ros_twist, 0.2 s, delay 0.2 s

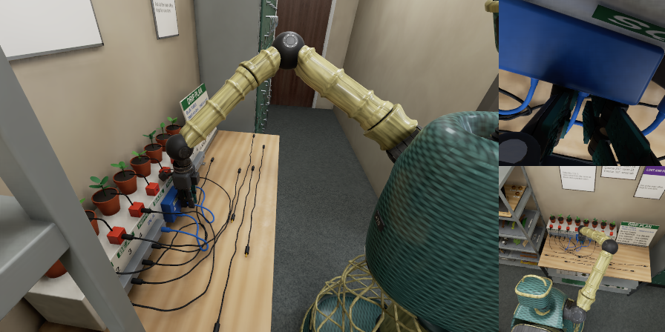R 805 -102 58, -1 0 -100, 5 -100 0, 15. Base. Camera 488 494 652, 13 -82 -55, -98 -17 3

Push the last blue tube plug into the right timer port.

twist: {linear: {x: -0.020, y: 0.000, z: 0.000}, angular: {x: 0.00, y: 0.00, z: 0.00}}
gripper: {position: 0.000}
cmd_vel: {linear: {x: 0.000, y: 0.000}, angular: {z: 0.00}}
